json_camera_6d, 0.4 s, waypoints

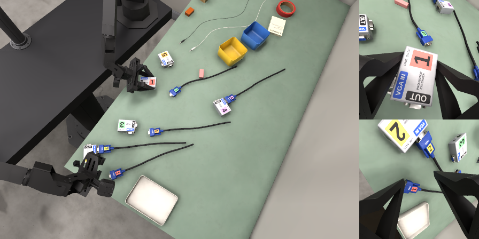R -288 172 897, 21 -10 97, 34 -92 -17, 52. L -119 -157 1042, 74 28 61, -1 92 -40, 49. Camera 992, 7 -33 -94
{"right": {"position": [-0.288, 0.172, 0.897], "rotation": [-0.916, -0.370, 0.155, 0.344, -0.923, -0.171], "gripper": 0.052}, "left": {"position": [-0.119, -0.157, 1.042], "rotation": [0.672, -0.289, -0.681, -0.014, 0.915, -0.403], "gripper": 0.049}}

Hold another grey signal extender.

{"right": {"position": [-0.261, 0.185, 0.893], "rotation": [-0.934, 0.128, 0.335, -0.114, -0.992, 0.063], "gripper": 0.052}, "left": {"position": [-0.133, -0.161, 1.071], "rotation": [0.709, -0.418, -0.568, 0.296, 0.907, -0.298], "gripper": 0.039}}
